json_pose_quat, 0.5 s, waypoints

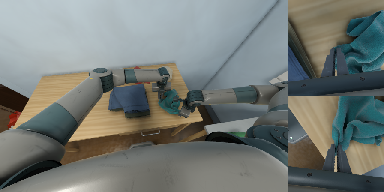R 353 -321 846, 6 -4 -100, 80 -60 8, 7. L 516 -207 846, -1 -7 -100, -14 -99 8, 6. Base. Head -9 57. Camera 125 -14 1524, 53 -8 -84, -15 -99 0
{"right": {"position": [0.353, -0.321, 0.846], "rotation": [0.034, 0.894, 0.446, 0.019], "gripper": 0.007}, "left": {"position": [0.516, -0.207, 0.846], "rotation": [0.038, 0.997, -0.072, -0.004], "gripper": 0.006}, "base": [0.000, 0.000, 0.000], "head": [-0.152, 1.001]}

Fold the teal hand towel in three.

{"right": {"position": [0.365, -0.332, 0.913], "rotation": [0.009, 0.883, 0.469, 0.005], "gripper": 0.008}, "left": {"position": [0.513, -0.195, 0.913], "rotation": [0.012, 0.998, 0.066, -0.001], "gripper": 0.007}}
